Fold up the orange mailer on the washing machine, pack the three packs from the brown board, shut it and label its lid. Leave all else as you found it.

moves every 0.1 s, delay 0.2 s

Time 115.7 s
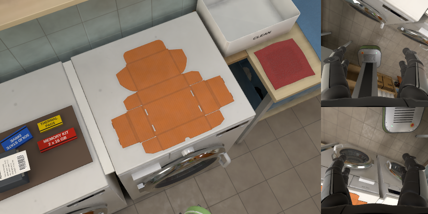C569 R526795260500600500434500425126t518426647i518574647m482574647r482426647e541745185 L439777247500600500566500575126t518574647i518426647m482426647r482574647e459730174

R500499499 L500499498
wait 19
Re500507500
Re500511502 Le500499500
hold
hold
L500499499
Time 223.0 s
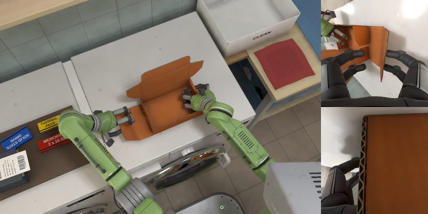C569 R533815391470570565409500458007t519487628i518510625m482508630r482487630e602777292 L470803353561574528433567469042t518531630i518472630m482473630r482529630e484768281

Lr500499500
Lt500499500i500501500m500501500r500497500
Lt500498500i500502499m500503499
L502500501r500496499
R503516500 Lt500497500i500503500m500504500r500496500
Lt500498500m500502501r500497500
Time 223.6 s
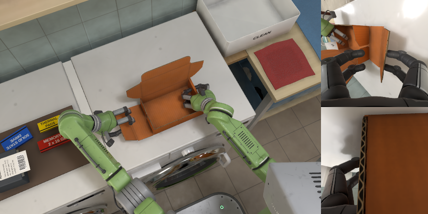C569 R533815391470570565409500458007t519487628i518510625m482508630r482487630e602777292 L470803353561574528433567469042t518531630i518472630m482472630r482529630e484768281

Lt500499500i500501501m500501501
Lm500499500r500500501
L501501501t500501500i500499500m500499500
L502502502i500499500
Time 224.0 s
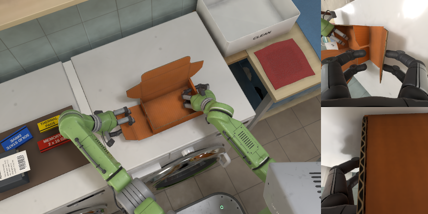C569 R533815391470570565409500458007t519487628i518510625m482508630r482487630e602777292 L470803353561574529433567469037t518528630i518475630m482475630r482527630e484768281

L504503503m500499500
L507501504
L510497506499500501500
L513489507499500502500
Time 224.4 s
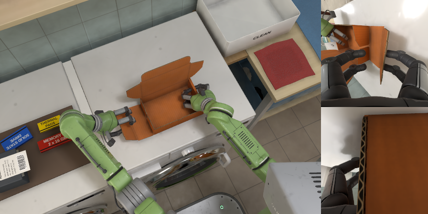C569 R533815391470570565409500458007t519487628i518510625m482508630r482487630e603777292 L471804354561574528433567469039t518529630i518474630m482474630r482528631e484769281

L516483507499501502500
L520479509498501503500
L524478512498500504500
L528480514498500504500i500496500m500497500r500501500
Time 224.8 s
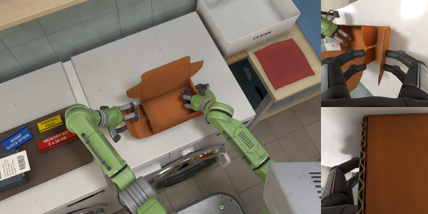C569 R533815391470570565409500458007t519487628i518510625m482508630r482487630e602777292 L476799356559576527431565468039t518529630i518474630m482474630r482528631e487768282

L530483514498500504500t500501501m500496501r500503500
L532488515498500504500t500501500
L532492515498500503500t500501500r500503500
L525496512499501503500m500499500r500501500
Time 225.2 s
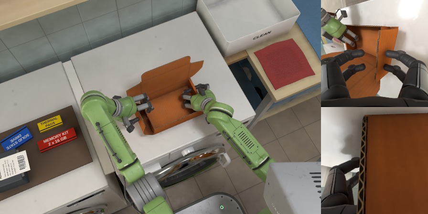C569 R534815391470570565409500458007t519487628i518510625m482508630r482487630e602777292 L487791362554580525427559466043t518530631i518471630m482471630r482530631e492765284

L517498509499500502500
L509499505r500499500
L504500502500500500500
hold
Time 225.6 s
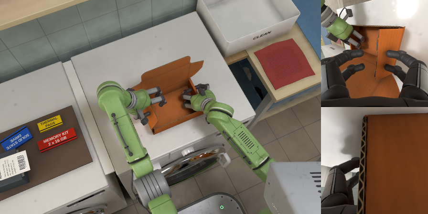C569 R534815391470570565409500458007t519487628i518510625m482508630r482487630e602777292 L497789366551583523425556465045t518531630i518470630m482470631r482531631e496764287

L500501501
L499501501t500502501i500497501m500498501r500501501
L494499499502500498500t500504504i500495504m500495504r500504505
L487497495504500496500r500505506
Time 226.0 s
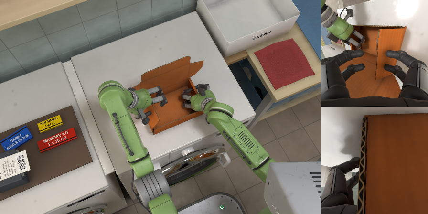C569 R533815391470570565409500458007t519487628i518510625m482508630r482487630e602777292 L497789366551583523425556465045t518531630i518470630m482470631r482531631e497764287

L478496491506501493500i500497503r500505505
L468496487508501492500m500499501r500503503
L460501484510500493500r500501500
Re508506490 L455508482510500496500r500499499e481510485
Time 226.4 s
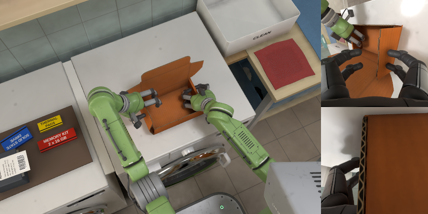C569 R533815391470570565409500458007t519487628i518510625m482508630r482487630e602777292 L490787363557577528429563470054t518535634i518465634m482465635r482536636e494765285

L453514481509500500500r500498498
L452518481508500503500
L455523481505500507500
L460528483501499509500
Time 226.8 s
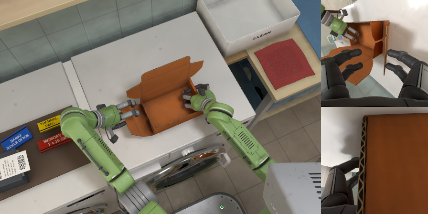C569 R533815391469570565409500458007t519487628i518510625m482508630r482487630e603776292 L471791356560570539431570479054t518535634i518465634m482465635r482535635e486768279

L469533487498498511500
L480534491496497510500
L497526498497498507500
L512514506499500501500
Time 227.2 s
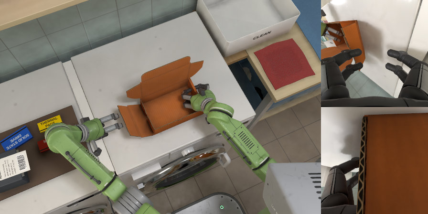C569 R533815391469570565409500458007t519487628i518510625m482508630r482487630e603776292 L456803349550576541424561479054t518535634i518465634m482465635r482535635e482771275

L523501511502501495500
L527491514504502490500
L529487515506503487500
L529487515506503487500
